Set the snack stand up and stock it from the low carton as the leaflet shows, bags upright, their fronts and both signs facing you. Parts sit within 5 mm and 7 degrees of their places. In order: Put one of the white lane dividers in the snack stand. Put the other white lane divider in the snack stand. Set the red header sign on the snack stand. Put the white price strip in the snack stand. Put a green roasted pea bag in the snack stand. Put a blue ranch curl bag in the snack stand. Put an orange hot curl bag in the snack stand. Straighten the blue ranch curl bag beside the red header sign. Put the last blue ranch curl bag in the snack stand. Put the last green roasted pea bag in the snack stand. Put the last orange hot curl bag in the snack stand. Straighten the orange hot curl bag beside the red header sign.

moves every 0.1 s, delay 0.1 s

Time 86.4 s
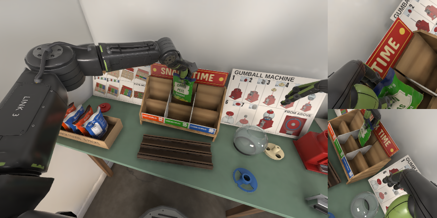C545 R595561306500600500469500595096t515488623i521606624m504606625r487607622l472604602e635547224 L526584380505598517433516427004t518464625i522445626m505446624r487443621l473438609e439535319 E509545

L502515500501486500500
L501516497501489500500
L499515495502493500500
L499514494502497500500
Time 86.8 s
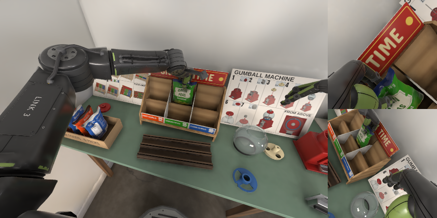C545 R595561306500600500469500595096t515488623i521606624m504606625r487607622l472604602e635547224 L528592380501598519451517414004t518464625i522445626m505446624r487443621l473438609e444537320 E509545

L498511495502499499500
L498506497
L498502498501500500500
hold
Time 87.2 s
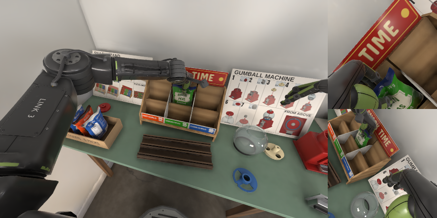C545 R594561306500600500469500595096t515488623i521606624m504606625r487607622l472604602e635547224 L527597379501598521453519414004t518464625i522445626m505446624r487443621l473438609e444539320 E509545

hold
hold
L499499499
L499498499
L499496499
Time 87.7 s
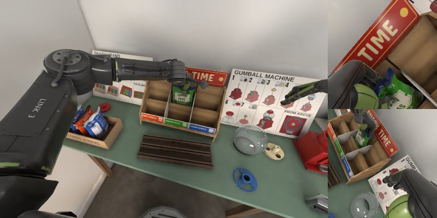C545 R595561306500600500469500595096t515488623i521606624m504606625r487607622l472604602e635547224 L527597379501598521453519414003t518464625i522445626m505446624r487443621l473438609e444539320 E509545

L498494500e502494499
L498493500
L497494500
L497497500
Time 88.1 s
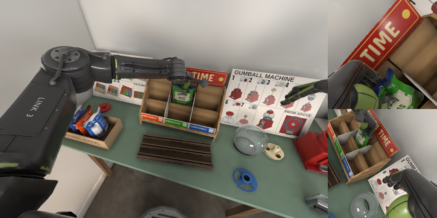C545 R595561306500600500469500595096t515488623i521606624m504606625r487607622l472604602e635547224 L527595379501598521453519414003t518464625i522445626m505446624r487443621l473438609e444537320 E509545

L496500500
L497503499
L498504498
L499503498
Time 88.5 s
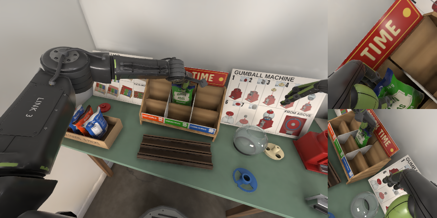C545 R595561306500600500469500595096t515488623i521606624m504606625r487607622l472604602e635547224 L526596379501598521453519414003t518464625i522445626m505446624r487443621l473438609e443538320 E509545

hold
hold
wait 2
L498499498t497503499i499494500m499492501r500496500l500499500
Lt496517498i499479499m499480501r500484500l500488500
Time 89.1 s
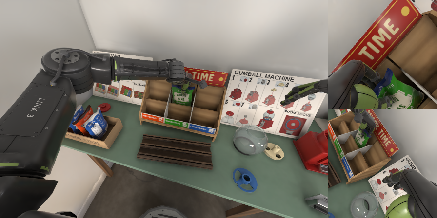C545 R595561306500600500469500595096t515488623i521606624m504606625r487607622l472604602e635547224 L526597379501598521453519414005t517465625i521444626m504445624r487442621l473438609e443538320 E509545

L498498498t496520498i499478498m499479500
L498498498t499514499i500485499m500486500r500490500l500489500
L498498498t500504500i500497500m500496500r500496500
L498497498t501498501i500503501
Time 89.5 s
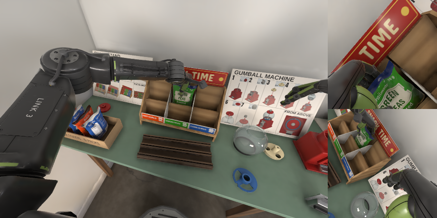C545 R595561306500600500469500595096t515488623i521606624m504606625r487607622l472604602e635547224 L526597379501598521453519414041t514482624i521424624m504427624r487428621l473426610e443538320 E509545

L498494497
L498491496m500501500
L498484496
L498478494
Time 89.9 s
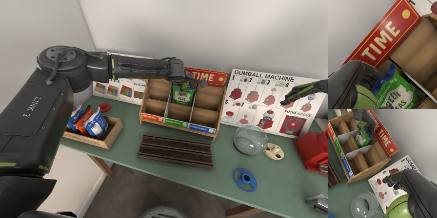C545 R595561306500600500469500595096t515488623i521606624m504606625r487607622l472604602e635547224 L526594378501598521453519414037t515479625i521427625m504427625r487427622l473425610e442537320 E509545

L494474492500501500500
L489473490500504500500
L479478490499506500500e475487493
L470485489499509500500e465491491
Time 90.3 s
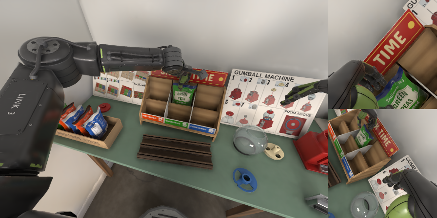C545 R594561306500600500469500595096t515488623i521606624m504606625r487607622l472604602e635547224 L523583375502598522449519416037t515479625i521427625m504427625r487427622l473425610e438532318 E509545

L460494488499512500500e455499489
L453501487498515500500e449506486
L448504487498517500500e447510482
L447505487498517500500
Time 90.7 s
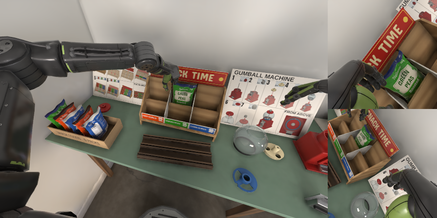C545 R595561306500600500469500595096t515488623i521606624m504606625r487607622l472604602e635547224 L503582369506598518432518429037t515479625i521427625m504427625r487427622l473425610e413532311 E509545

L447506487498517500500
L447506487498517500500
L447506487498517500500
L447507487498517501500
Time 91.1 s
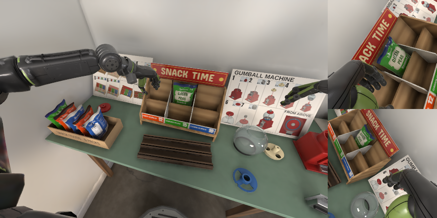C545 R595561306500600500469500595096t515488623i521606624m504606625r487607622l472604602e635547224 L484585364510598515418516445037t515479625i521427625m504427625r487427622l473425610e398538303 E509545

L446507488498517501500
L447506488498517500500
L447506487498518500500e482511479
L447507487498518500500e486508482
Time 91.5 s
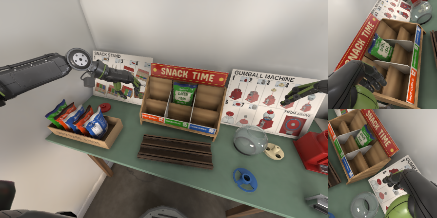C545 R595561306500600500469500595096t515488623i521606624m504606625r487607622l472604602e635547224 L459588358513599510406515470037t515479625i521427625m504427625r487427622l473425610e384547289 E509545

L447506487498517501500e489507485
L447506487498517501500e492505488
L447506487498518501500
L448507488497518501500
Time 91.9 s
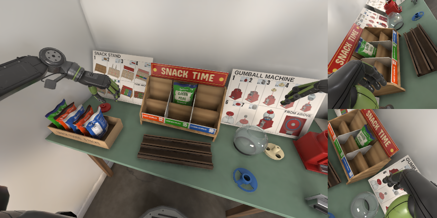C545 R595561306500600500469500595096t515488623i521606624m504606625r487607622l472604602e635547224 L436590353514599505401514495037t515479625i521427625m504427625r487427622l473425610e380549283 E509545

L452509489497517501500
L458513490498516501500
L467514491498514500500
L476513493498511501500
